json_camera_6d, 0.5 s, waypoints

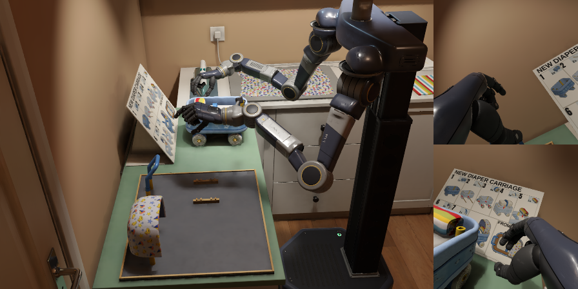R -76 -227 1961, -37 93 -2, -88 -35 -32, 30, tips 15 24 124, 24 69 125, 7 69 125, -10 40 66, -22 39 60. L -108 -73 1508, -74 50 45, 67 62 41, 48, tips 15 -3 125, 15 -89 125, 6 -44 74, -10 -40 66, -21 -39 60. Base. Camera 973, -3 -85 -53
{"right": {"position": [-0.076, -0.227, 1.961], "rotation": [0.305, 0.103, -0.947, -0.879, -0.353, -0.321], "gripper": 0.030, "thumb": [0.015, 0.024, 0.124], "index": [0.024, 0.069, 0.125], "middle": [0.007, 0.069, 0.125], "ring": [-0.010, 0.040, 0.066], "little": [-0.022, 0.039, 0.060]}, "left": {"position": [-0.108, -0.073, 1.508], "rotation": [0.071, -0.604, 0.794, 0.668, 0.620, 0.412], "gripper": 0.048, "thumb": [0.015, -0.003, 0.125], "index": [0.015, -0.089, 0.125], "middle": [0.006, -0.044, 0.074], "ring": [-0.010, -0.040, 0.066], "little": [-0.021, -0.039, 0.060]}, "base": [0.000, 0.000, 0.000]}

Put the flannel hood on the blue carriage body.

{"right": {"position": [-0.077, -0.227, 1.961], "rotation": [0.304, 0.104, -0.947, -0.879, -0.353, -0.321], "gripper": 0.030, "thumb": [0.015, 0.024, 0.124], "index": [0.023, 0.069, 0.126], "middle": [0.007, 0.069, 0.125], "ring": [-0.010, 0.040, 0.066], "little": [-0.021, 0.039, 0.059]}, "left": {"position": [-0.095, -0.006, 1.413], "rotation": [-0.010, -0.572, 0.820, 0.581, 0.664, 0.471], "gripper": 0.027, "thumb": [0.015, -0.014, 0.125], "index": [0.015, -0.073, 0.125], "middle": [0.006, -0.043, 0.074], "ring": [-0.010, -0.040, 0.065], "little": [-0.021, -0.039, 0.060]}, "base": [0.000, 0.000, 0.000]}
